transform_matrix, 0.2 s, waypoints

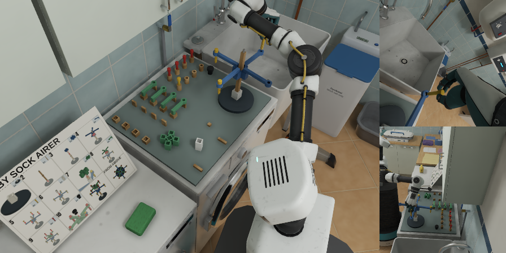R 293 -755 1139, -20 9 -98, -33 -94 -2, 8, tips 15 35 124, 24 57 125, 6 59 125, -10 43 56, -22 41 51. Base. Camera 135 334 1901, 25 -56 -79, -92 -40 0
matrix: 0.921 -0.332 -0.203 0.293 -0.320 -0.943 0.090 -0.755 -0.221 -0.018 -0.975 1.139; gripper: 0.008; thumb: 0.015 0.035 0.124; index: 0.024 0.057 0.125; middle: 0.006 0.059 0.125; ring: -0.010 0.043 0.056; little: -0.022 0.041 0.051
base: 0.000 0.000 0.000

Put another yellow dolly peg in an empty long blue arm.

matrix: 0.922 -0.332 -0.199 0.293 -0.319 -0.943 0.092 -0.755 -0.218 -0.021 -0.976 1.133; gripper: 0.000; thumb: 0.016 0.046 0.121; index: 0.023 0.054 0.124; middle: 0.005 0.052 0.121; little: -0.021 0.041 0.051
